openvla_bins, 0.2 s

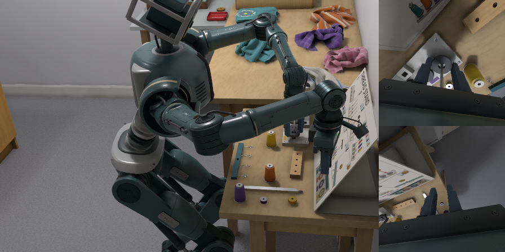R 355 104 1350, 10 85 52, -41 51 -76, 22. L 362 17 1801, 9 85 51, -92 27 -27, 41. Base. Camera 1021, -9 -85 -52

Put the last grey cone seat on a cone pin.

128 128 128 128 128 128 51 128 132 130 130 127 129 81 128 128 128
